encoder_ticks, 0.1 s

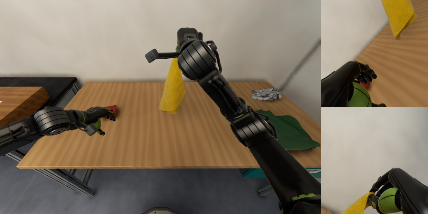R joints 69 14 -43 113 -3 -94 45, 582 -74 1243, 74 -4 -67, 67 -5 74, 0, tips 17 44 122, 20 58 125, 2 49 127, -13 47 122, -27 49 109. L joints 59 74 -65 129 51 -54 42, 448 238 969, 16 -6 -99, -92 34 -17, 60, tips 15 -10 125, 21 -84 126, 4 -85 125, -12 -85 122, -27 -87 109. Torso joints 429. Base. Head 0 43. Camera 106 2 1404, 73 0 -68, 0 -100 0
2833,2211,1562,3334,2012,979,2564,0,17,44,122,20,58,125,2,49,127,-13,47,122,-27,49,109,2720,2894,1309,3520,2631,1439,2528,60,15,-10,125,21,-84,126,4,-85,125,-12,-85,122,-27,-87,109,429,0,0,2048,2047,2537

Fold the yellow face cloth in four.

2830,2207,1555,3381,1987,889,2565,0,19,68,110,20,43,119,5,39,120,-13,48,122,-27,49,109,2720,2894,1308,3519,2631,1439,2528,59,15,-10,125,21,-84,126,4,-85,125,-13,-85,122,-28,-87,109,429,0,0,2048,2047,2538
